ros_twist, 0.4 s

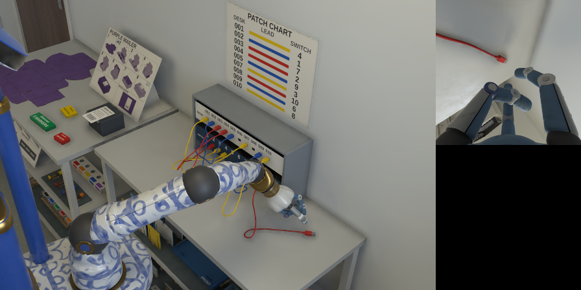R 710 -114 78, 54 -36 -76, 63 -43 65, 31, tips 0 28 102, 18 11 146, -18 10 146. Base. Camera -183 -1025 1291, 43 68 -59, 85 -53 0

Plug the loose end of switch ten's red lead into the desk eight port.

twist: {linear: {x: 0.030, y: -0.016, z: -0.072}, angular: {x: 0.01, y: 0.02, z: -0.10}}
gripper: {position: 0.031}
thumb: {thumb_x: 0.000, thumb_y: 0.000, thumb_z: 0.000}
index: {index_x: 0.000, index_y: 0.000, index_z: 0.000}
middle: {middle_x: 0.000, middle_y: 0.000, middle_z: 0.000}
cmd_vel: {linear: {x: 0.000, y: 0.000}, angular: {z: 0.000}}
